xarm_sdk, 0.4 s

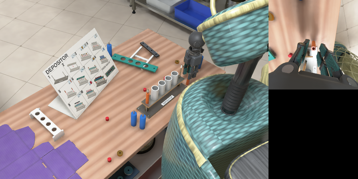R 592 -332 87, 1 -1 -100, -100 -1 -1, 35. Base. Camera -257 457 1106, 62 -32 -72, -45 -90 2
arm.set_servo_cartesian([592.3, -332.5, 87.1, -179.6, -0.3, -89.4])
arm.set_gripper_position(265)
base.move(0.0, 0.0, 0.0)

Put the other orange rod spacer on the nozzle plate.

arm.set_servo_cartesian([592.2, -332.7, 64.2, -179.6, -0.3, -89.3])
